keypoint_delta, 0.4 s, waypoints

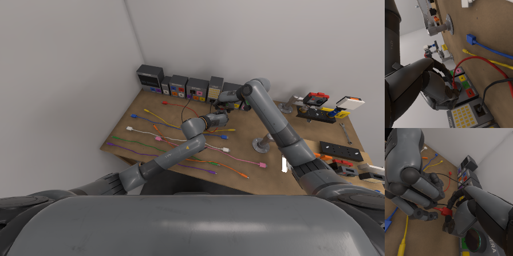R 159 541 453, -5 100 1, -88 -5 48, 6, tips 18 30 108, 25 59 109, 6 45 64, -14 43 57. L 140 522 413, 24 37 90, -97 3 24, 14, tips 25 -25 124, 26 -75 124, 6 -35 76, -12 -33 68. Base. Head 0 58. Camera 1441, 0 85 53, 100 0 0

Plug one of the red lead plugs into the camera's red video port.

R500500500495500503505500497t503512495i499488493m500500501r500500500 L509506511499496502499495503t500500501i500500500m500499499r500500500 B500500500
